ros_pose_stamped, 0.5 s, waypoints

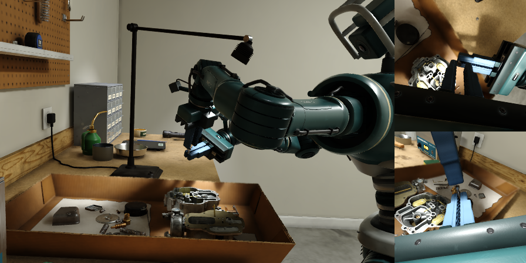R 416 325 154, 6 98 -21, 91 3 42, 3. L 400 342 193, 42 -21 -88, -6 -98 21, 14. Camera -231 1007 368, 67 -73 -16, -73 -68 6
right_pose: {position: {x: 0.4157, y: 0.3254, z: 0.1541}, orientation: {x: -0.437, y: -0.643, z: -0.542, w: 0.319}}
right_gripper: {position: 0.0033}
left_pose: {position: {x: 0.3998, y: 0.3416, z: 0.1929}, orientation: {x: 0.970, y: -0.006, z: 0.216, w: 0.108}}
left_gripper: {position: 0.0142}

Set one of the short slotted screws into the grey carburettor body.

right_pose: {position: {x: 0.4158, y: 0.3252, z: 0.1541}, orientation: {x: -0.437, y: -0.643, z: -0.542, w: 0.319}}
right_gripper: {position: 0.0036}
left_pose: {position: {x: 0.4041, y: 0.3408, z: 0.1803}, orientation: {x: 0.971, y: -0.003, z: 0.213, w: 0.105}}
